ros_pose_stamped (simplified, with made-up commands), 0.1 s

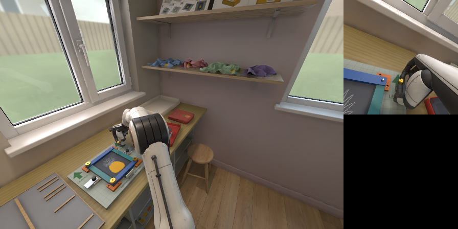R 778 -116 821, 0 15 -99, 100 2 0, 9, tips 25 44 154, 25 86 157, 9 63 91, -15 60 82, -31 59 74. Base. Camera 9 94 1452, 64 -59 -49, -68 -73 0
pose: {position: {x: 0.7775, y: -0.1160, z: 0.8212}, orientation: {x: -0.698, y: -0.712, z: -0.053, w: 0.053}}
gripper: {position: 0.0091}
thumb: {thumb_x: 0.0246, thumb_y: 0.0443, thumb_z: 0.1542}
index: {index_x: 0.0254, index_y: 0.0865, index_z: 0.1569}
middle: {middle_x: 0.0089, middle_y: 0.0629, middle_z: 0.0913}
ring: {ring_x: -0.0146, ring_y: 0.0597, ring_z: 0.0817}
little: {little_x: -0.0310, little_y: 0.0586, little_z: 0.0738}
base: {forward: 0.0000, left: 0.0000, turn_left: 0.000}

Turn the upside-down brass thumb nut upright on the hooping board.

pose: {position: {x: 0.7776, y: -0.1179, z: 0.8229}, orientation: {x: -0.700, y: -0.714, z: 0.007, w: -0.005}}
gripper: {position: 0.0000}
thumb: {thumb_x: 0.0252, thumb_y: 0.0481, thumb_z: 0.1529}
index: {index_x: 0.0260, index_y: 0.0826, index_z: 0.1554}
middle: {middle_x: 0.0090, middle_y: 0.0626, middle_z: 0.0919}
ring: {ring_x: -0.0148, ring_y: 0.0600, ring_z: 0.0815}
little: {little_x: -0.0304, little_y: 0.0586, little_z: 0.0736}
base: {forward: -0.0001, left: 0.0001, turn_left: 0.000}
